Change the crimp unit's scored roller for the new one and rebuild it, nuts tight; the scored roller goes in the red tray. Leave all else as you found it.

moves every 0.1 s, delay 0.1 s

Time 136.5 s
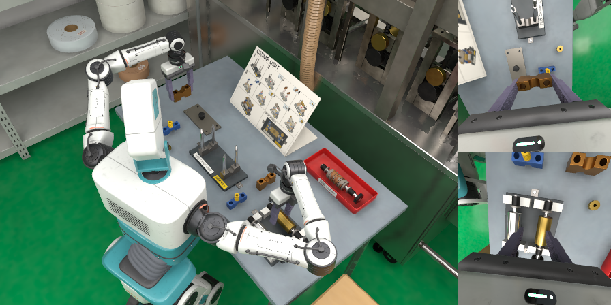C550 R543835449490599492580513559060e561772379 L451804584500600500420500440084e385745548

R477500481
R486500489498500502500
hold
hold
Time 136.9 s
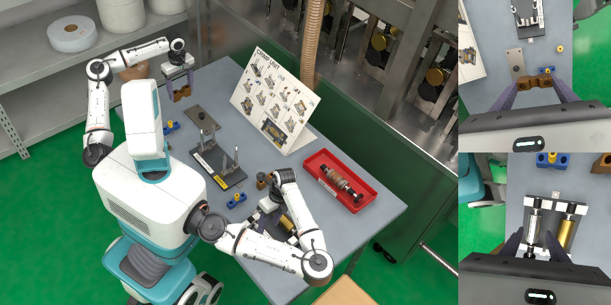C550 R534835442486599489579517559060e560773376 L451804584500600500420500440084e385745548

hold
hold
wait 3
R501501500
hold
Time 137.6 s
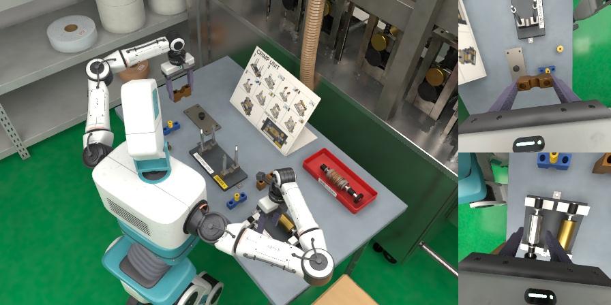C550 R534835442486598489579518559060e560773376 L451804584500600500420500440084e385745548

hold
R500500499
hold
R500501499
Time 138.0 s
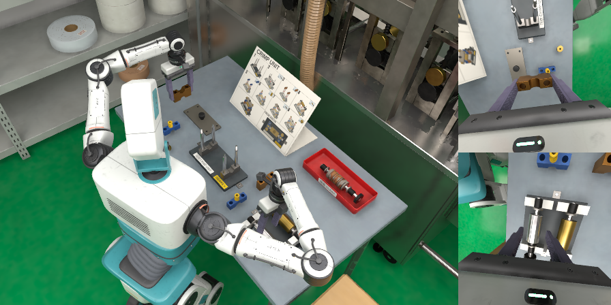C550 R535836442486598489579518559060e560773376 L451804584500600500420500440084e385745548

R499506499
R498513498
R498521497
R497526496
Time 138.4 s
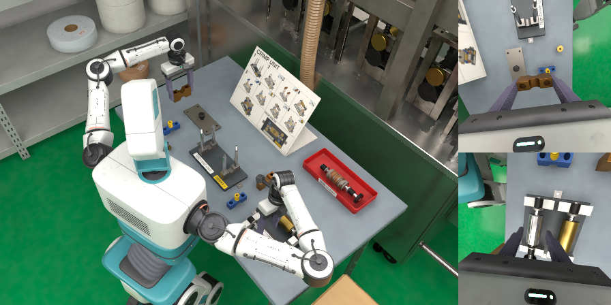C550 R534841441486598489579518559060e560774375 L451804584500600500420500440084e385745548

R496523497
R497516498
R499508499
hold
